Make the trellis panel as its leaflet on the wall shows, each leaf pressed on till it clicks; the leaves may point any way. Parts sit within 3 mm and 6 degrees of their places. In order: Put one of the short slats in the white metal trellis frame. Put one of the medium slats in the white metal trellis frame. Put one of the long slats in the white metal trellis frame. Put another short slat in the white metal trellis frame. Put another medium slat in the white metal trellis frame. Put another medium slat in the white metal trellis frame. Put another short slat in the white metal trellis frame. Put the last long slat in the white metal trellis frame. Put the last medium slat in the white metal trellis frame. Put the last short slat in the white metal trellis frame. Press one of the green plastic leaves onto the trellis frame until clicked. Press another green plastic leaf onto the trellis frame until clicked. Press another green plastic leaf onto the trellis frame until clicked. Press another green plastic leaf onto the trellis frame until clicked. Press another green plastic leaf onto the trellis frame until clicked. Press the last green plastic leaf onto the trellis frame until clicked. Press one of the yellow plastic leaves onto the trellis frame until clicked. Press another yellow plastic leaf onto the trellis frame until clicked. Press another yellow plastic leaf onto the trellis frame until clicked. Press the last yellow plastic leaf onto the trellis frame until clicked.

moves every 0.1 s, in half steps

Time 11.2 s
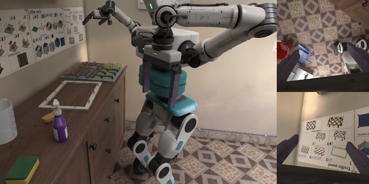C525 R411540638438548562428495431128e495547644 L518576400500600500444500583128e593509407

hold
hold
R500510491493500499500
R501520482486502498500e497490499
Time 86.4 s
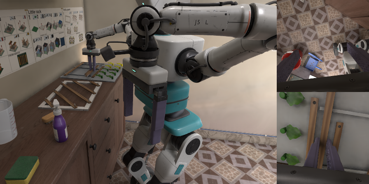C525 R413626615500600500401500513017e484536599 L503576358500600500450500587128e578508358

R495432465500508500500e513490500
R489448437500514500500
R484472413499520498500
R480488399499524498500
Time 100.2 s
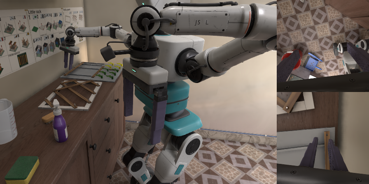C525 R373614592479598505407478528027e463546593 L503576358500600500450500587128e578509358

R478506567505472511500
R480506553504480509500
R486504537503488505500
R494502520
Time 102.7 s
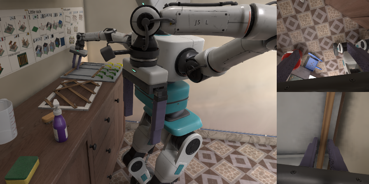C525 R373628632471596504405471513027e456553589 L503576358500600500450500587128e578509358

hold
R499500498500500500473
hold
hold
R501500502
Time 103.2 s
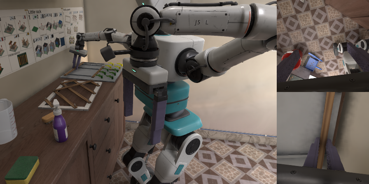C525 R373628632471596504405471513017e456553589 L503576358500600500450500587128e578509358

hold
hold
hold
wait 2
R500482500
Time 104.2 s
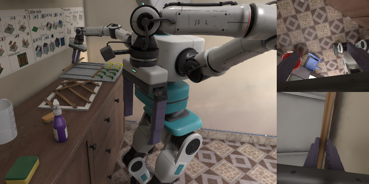C525 R375615626471596506406471516017e462546593 L503576358500600500450500587128e578509358

R526472409500512500500e559456523
R530490398497514499500
R531494395497516499500
R530496394497518499500
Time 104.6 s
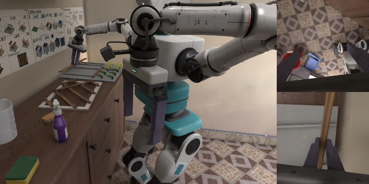C525 R381612604472595509408470526017e474537597 L503576358500600500450500587128e578508358

R532496393497520499500
R532498393497520499500
R531498395497520499500e497500499
R531500395499522498500
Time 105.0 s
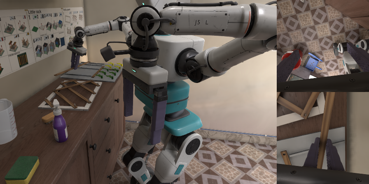C525 R388611581473596513414470541017e476533596 L503576358500600500450500587128e578508358

R530500394500522500500
R530504394500520500500
R531504395497520499500
R532506397497522499500
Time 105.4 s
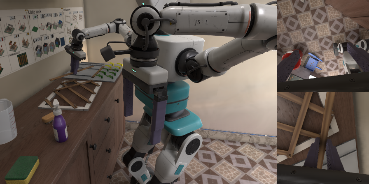C525 R394612558476596517421470554017e469537595 L503576358500600500450500587128e578508358

R531506395499520498500
R531508395500518500500
R531510395500518500500
R528510399500516500500
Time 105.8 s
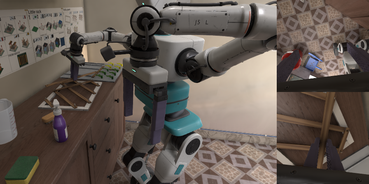C525 R401614535478596520429470564017e454552589 L503576358500600500450500587128e578509358

R527510406500514500500
R523508426500510500500
R516506449500506500500e466532459
R507504472
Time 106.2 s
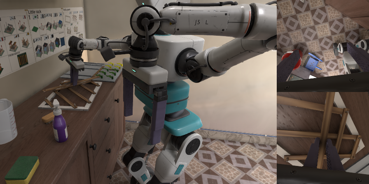C525 R405615520479595522434470569017e442566577 L503576357500600500450500587128e578508358

R501502488497502499500
R501502497
hold
hold
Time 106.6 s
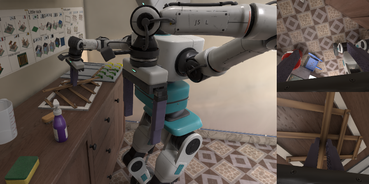C525 R405615520480596521434471569017e442566576 L503576358500600500450500587128e578508358

R500510500
R500522500
R500530500
R502532499
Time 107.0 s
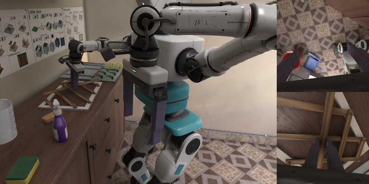C525 R405620520480596521434471569017e442567576 L503576358500600500450500587128e578508358

R500530500
R500526500
R500520500
R500514500
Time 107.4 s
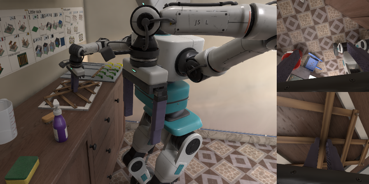C525 R405625520480596521434471569017e443568576 L503576358500600500450500587128e578508358

R501508502
hold
hold
R502500499502500499510
R502500499502500499507
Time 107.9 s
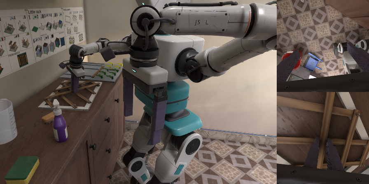C525 R405626520480596521434471569017e443568576 L503576357500600500450500587128e578508358

hold
R501500502500500500500
R502502499
hold
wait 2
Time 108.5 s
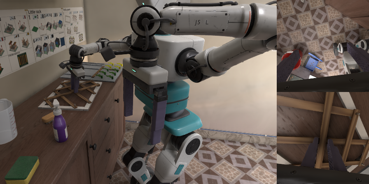C525 R405626520480596521434471569024e443568576 L503576358500600500450500587128e578508358

R500486500
R502466504
R503446521500496500500
R506438546497492499500
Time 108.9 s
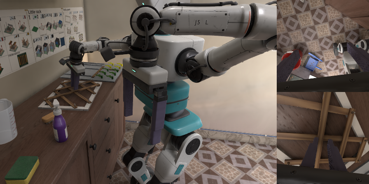C525 R406619522480596521433471568024e443565578 L503576357500600500450500587128e578508358

R511454572496488495500
R514476593495484494500
R515490601494478492500e616376570
R518492602493476490500e619386549
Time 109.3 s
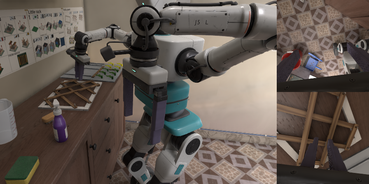C525 R409613540481597515424476560024e462543593 L503576358500600500450500587128e578509358

R518492602493476490500e610410529
R516496603493474490500e598434517
R517500604495472489500e581458509
R519500604495472489500
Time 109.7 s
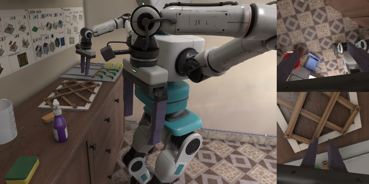C525 R413612562487599507412485545024e484528597 L503576358500600500450500587128e578509358

R518502602495472489500
R519506604498474490500
R519512604499474489500
R518514602499476489500
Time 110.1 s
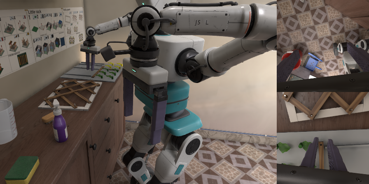C525 R417613585494600501404494528024e493526597 L503576358500600500450500587128e578509358

R516514598500480491500
R515516590499482494500
R512514569499486494500
R507508545500492496500e497512503
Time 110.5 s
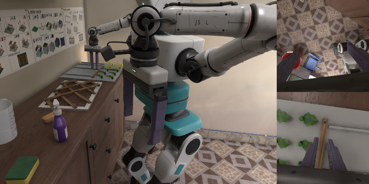C525 R421616604499600499401499515024e493528598 L503576358500600500450500587128e578509358

R505504524e501506502
Re500500500
hold
hold
